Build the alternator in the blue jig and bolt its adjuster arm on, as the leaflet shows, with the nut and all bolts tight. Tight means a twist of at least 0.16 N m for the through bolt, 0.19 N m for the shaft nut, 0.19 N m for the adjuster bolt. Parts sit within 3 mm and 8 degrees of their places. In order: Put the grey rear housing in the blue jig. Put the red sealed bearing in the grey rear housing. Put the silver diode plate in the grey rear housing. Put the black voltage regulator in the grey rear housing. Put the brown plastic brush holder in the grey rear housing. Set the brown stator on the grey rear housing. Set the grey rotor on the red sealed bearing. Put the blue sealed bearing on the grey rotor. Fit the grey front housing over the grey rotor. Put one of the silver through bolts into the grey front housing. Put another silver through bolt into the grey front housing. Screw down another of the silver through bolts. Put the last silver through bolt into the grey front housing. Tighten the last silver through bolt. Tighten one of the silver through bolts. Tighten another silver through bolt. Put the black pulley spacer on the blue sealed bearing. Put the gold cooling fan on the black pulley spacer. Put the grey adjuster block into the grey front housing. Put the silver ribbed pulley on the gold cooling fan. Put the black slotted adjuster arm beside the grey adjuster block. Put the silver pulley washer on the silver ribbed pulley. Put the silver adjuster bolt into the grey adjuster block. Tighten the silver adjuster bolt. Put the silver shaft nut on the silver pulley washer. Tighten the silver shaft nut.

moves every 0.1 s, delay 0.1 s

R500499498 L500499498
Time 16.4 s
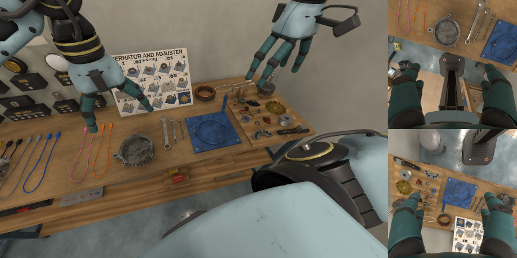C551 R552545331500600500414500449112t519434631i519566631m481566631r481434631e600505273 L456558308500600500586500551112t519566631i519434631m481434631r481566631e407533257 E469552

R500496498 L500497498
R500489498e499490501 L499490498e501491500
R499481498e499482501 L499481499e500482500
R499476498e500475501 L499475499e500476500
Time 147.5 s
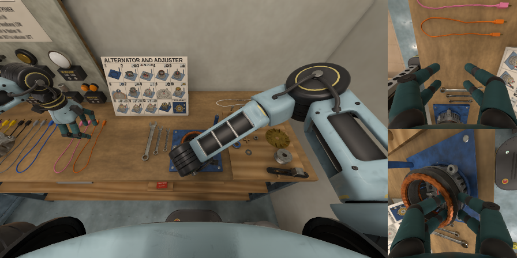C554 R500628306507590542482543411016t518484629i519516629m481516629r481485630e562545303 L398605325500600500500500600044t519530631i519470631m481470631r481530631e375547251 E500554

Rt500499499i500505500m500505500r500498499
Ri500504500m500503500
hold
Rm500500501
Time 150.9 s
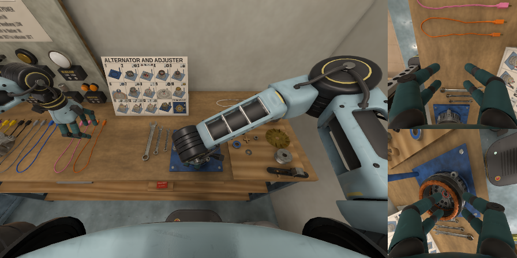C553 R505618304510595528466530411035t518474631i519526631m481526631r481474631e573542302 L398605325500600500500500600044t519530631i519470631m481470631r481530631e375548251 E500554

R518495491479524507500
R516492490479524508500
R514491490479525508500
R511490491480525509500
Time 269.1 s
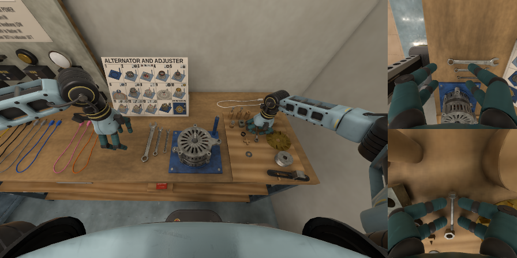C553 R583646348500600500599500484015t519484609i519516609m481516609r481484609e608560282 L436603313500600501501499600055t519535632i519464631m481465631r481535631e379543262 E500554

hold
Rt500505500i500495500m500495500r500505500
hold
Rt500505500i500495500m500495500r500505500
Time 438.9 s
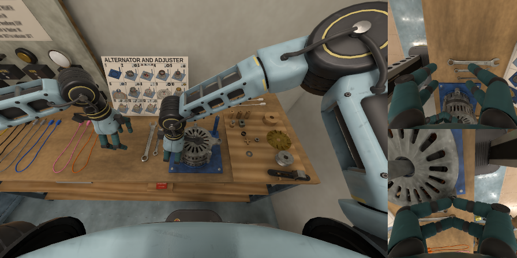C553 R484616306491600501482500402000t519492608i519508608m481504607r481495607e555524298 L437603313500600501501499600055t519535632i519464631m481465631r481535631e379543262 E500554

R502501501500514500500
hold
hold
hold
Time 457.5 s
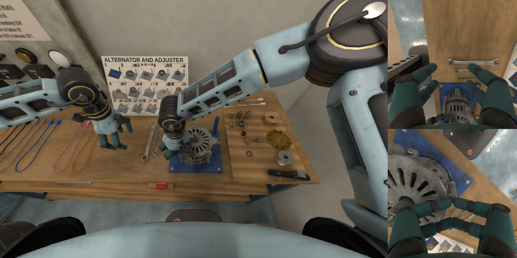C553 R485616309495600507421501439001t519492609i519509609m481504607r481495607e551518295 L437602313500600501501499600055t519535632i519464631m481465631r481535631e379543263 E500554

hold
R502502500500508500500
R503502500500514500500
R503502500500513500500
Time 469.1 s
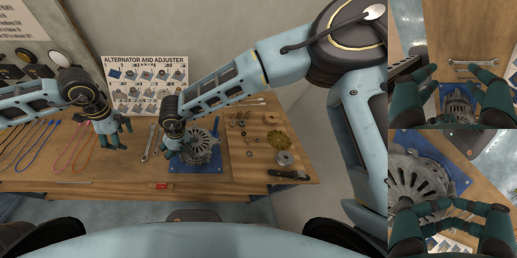C553 R485616309495600507421500439001t519491609i519509609m481504607r481495607e552519296 L437602313500600501501499600055t519535632i519464631m481465631r481535631e379543262 E500554

hold
hold
hold
Rt500512490i500482484m500486487r500514487
Rt500504497i500493495m500495496r500505496
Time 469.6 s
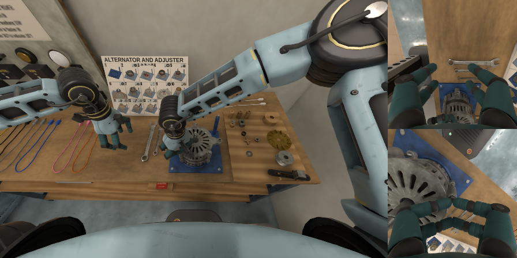C553 R486616309495600507418500442001t519491609i519509609m481504607r481495607e551518295 L437602313500600501501499600055t519535632i519464631m481465631r481535631e379543262 E500554

Rt500499500i500501500m500501500r500499500
Rt500497500i500504500m500503500r500497500
Rt500495500i500506500m500505499r500495499
R501501499m500504499
Rt500496501i500503501r500498500
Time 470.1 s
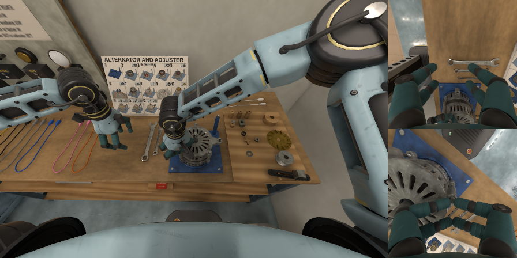C553 R486616309495600507418500443006t519489609i519511609m481508608r481492608e551518295 L437602313500600501501499600055t519535632i519464631m481465631r481535631e379543262 E500554

Rt500499500i500501500m500503501r500497501
R501498499m500503501
R501490499m500503502
R501481498500499500500r500498501
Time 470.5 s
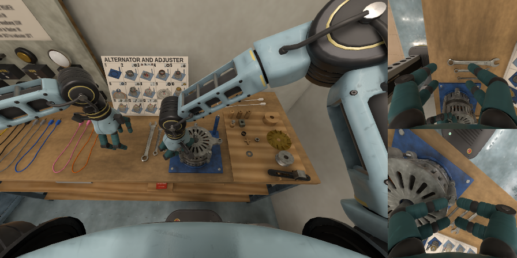C553 R486616309495600508418500443012t519486609i519514609m481512608r481488608e551518295 L437602313500600501501499600055t519535632i519464631m481465631r481535631e379543262 E500554

R502475498500493500500
R503473497500484500500
R504480495500468500500
R506488493500453500500
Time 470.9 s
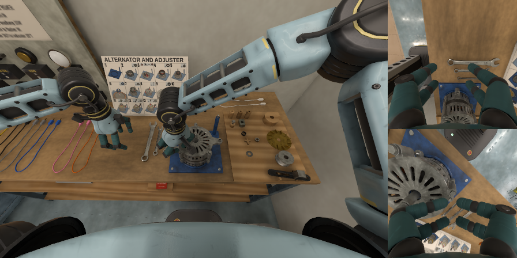C553 R486608308494600507424500434012t519486609i519514609m481513609r481487609e554515294 L437602313500600501501499600055t519535632i519464631m481465631r481535631e379543262 E500554

R509495491500441500500
R511498490500435500500
R514499489500432500500
R516500488500431500500
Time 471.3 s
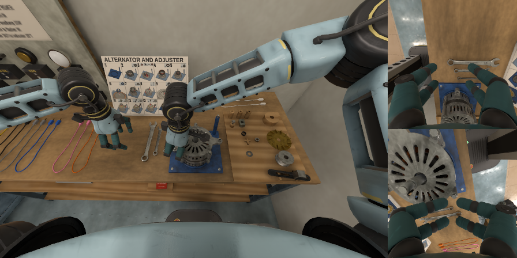C553 R488606306491600502480500402012t519486609i519514609m481513609r481487609e562519296 L437602313500600501501499600055t519535632i519464631m481465631r481535631e379543262 E500554

R517500488500431500500e520515505
R519500489500431500500
R521500490500431500500
R523500491500431500500
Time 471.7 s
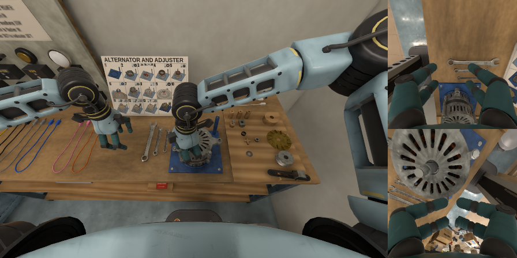C553 R494607302492600495555500417012t519486609i519514609m481513609r481487609e569524298 L437602313500600501501499600055t519535632i519464631m481465631r481535631e379543262 E500554

R525500493500431500500
R526500495500431500500
R526500497500431500500e516508499
R526500499500431500500
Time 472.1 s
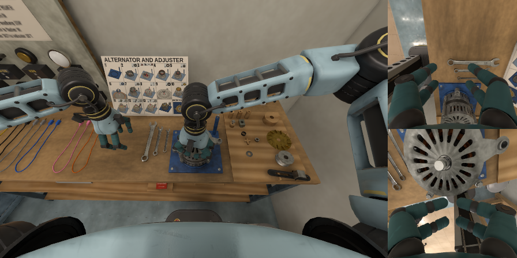C553 R502607300498600491598501481012t519486609i519514609m481513609r481487609e575529298 L437602313500600501501499600055t519535632i519464631m481465631r481535631e379543262 E500554

R526500501501431499500
R526499503501431499500
R525499504500431499500
R523500506500431500500e515504496
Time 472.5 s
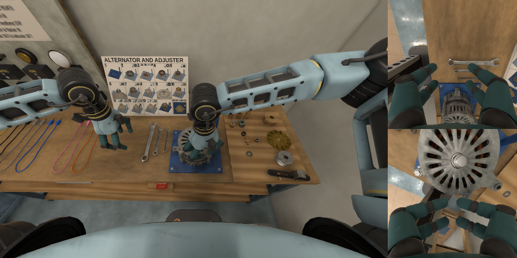C553 R510607301505600493583500556012t519486609i519514609m481513609r481487609e581531298 L437603313500600501501499600055t519535632i519464631m481465631r481535631e379543262 E500554

R521500508500431500500
R519500509500431500500
R517499509500433499500
R515500509501437499500
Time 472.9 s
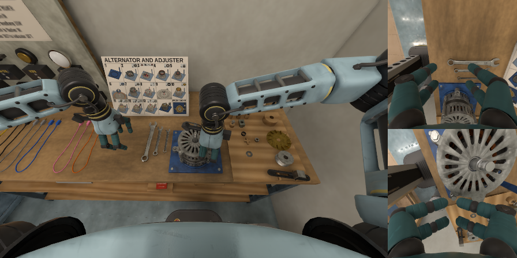C553 R517607304508600498519500598012t519486609i519514609m481513609r481487609e586533296 L437603313500600501501499600055t519535632i519464631m481465631r481535631e379543262 E500554

R511503507500449499500
R508507505500463500500e505504498
R504514502500478500500
R502519500
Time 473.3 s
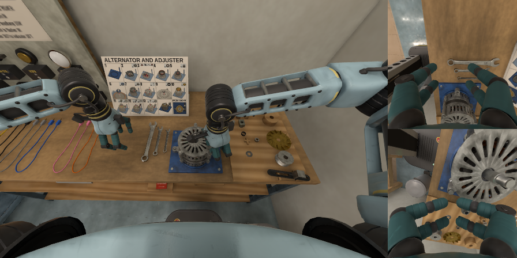C553 R520608306508600503464500593012t519486609i519514609m481513609r481487609e589535295 L437603313500600501501499600055t519535632i519464631m481465631r481535631e379543262 E500554

R501516499
hold
hold
hold
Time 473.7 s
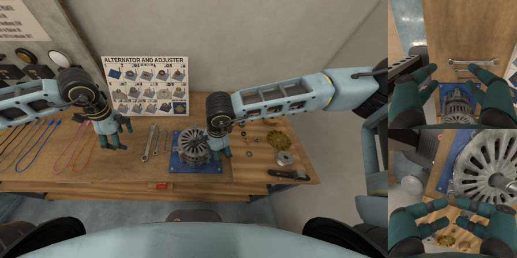C553 R521613306508600504459500591012t519486609i519514609m481513609r481487609e589537295 L437603313500600501501499600055t519535632i519464631m481465631r481535631e379543262 E500554

hold
R501501499
R501502499
R501504498500501500500
R501506498
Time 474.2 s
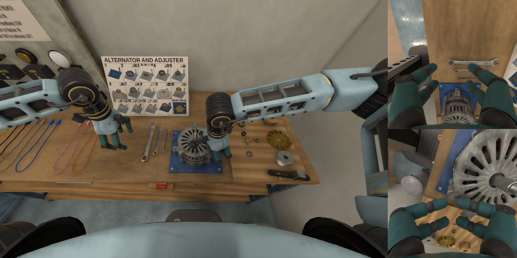C553 R521614306508600504459500591012t519486609i519514609m481513609r481487609e589537296 L437603313500600501501499600055t519535632i519464631m481465631r481535631e379543262 E500554

R501506498500502500500
R501505498
hold
hold
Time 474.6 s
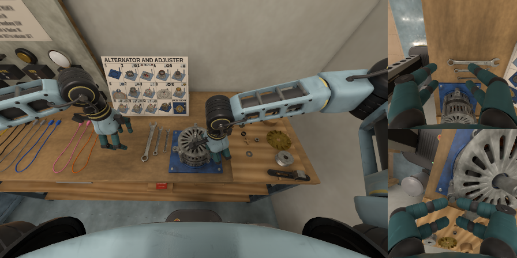C553 R521615306508600503461500592012t519486609i519514609m481513609r481487609e589538296 L437603313500600501501499600055t519535632i519464631m481465631r481535631e379543262 E500554

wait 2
Rt500505500i500495500m500495500r500505500
hold
Rt500505500i500495500m500495500
Rt500505500i500495500m500495500r500505500
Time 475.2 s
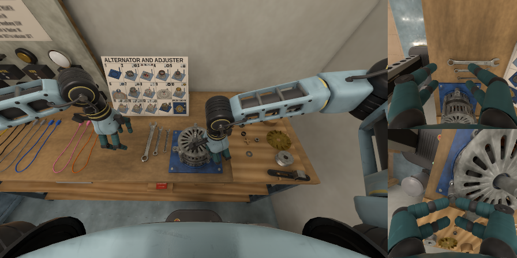C553 R521616306508600503461500592006t519489609i519511609m481510609r481490609e589538296 L437603313500600501501499600055t519535632i519464631m481465631r481535631e379543262 E500554

Rt500499500i500501500m500495500r500505501
Rt500502498i500496497m500496497r500503498
Rt500502498
Rt500504498i500495497m500497496r500503496
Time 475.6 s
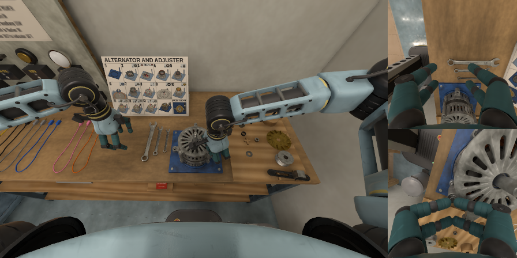C553 R521616306508600503461500592002t519491608i519509608m481506609r481493609e589538296 L437603313500600501501499600055t519535632i519464631m481465631r481535631e379543262 E500554

Rt500503499
Ri500495498m500496498
Rt500504498m500496497r500504497
Ri500494497m500495497
hold
Rt500505497i500493495m500494496r500506496
R501501499501504500500
R502501498501510500500t500506496i500491494m500494495r500507495
R502501496500523500500
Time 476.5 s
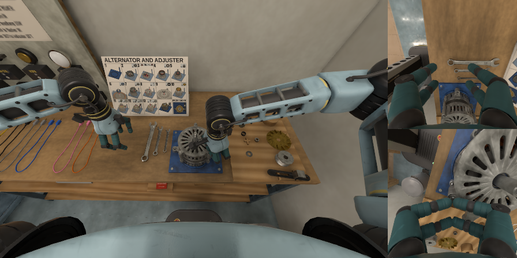C553 R521615306508600503461500592000t519492609i519509609m481505608r481494607e589538296 L437603313500600501501499600055t519535632i519464631m481465631r481535631e379543262 E500554

R503501493500538500500i500490494m500492495r500508495
R502501491500552500500e500499500
R501501489500561499500t500507495i500489493m500491494r500508494e497499501
R499502489499565499500t500508494i500489492m500491492r500509493e498500501
